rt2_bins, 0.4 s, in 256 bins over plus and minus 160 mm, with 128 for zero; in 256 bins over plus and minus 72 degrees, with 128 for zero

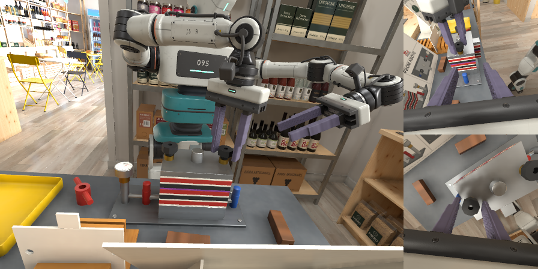R 552 -32 1039, 0 0 -100, -78 -63 0, 48. L 544 140 1094, -16 -85 -50, -98 19 0, 56. Base. Camera 955 -232 1265, -87 29 -39, 26 96 12

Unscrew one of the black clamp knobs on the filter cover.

0 128 128 128 128 128 42 159 128 128 128 128 128 128 144 128 128 128
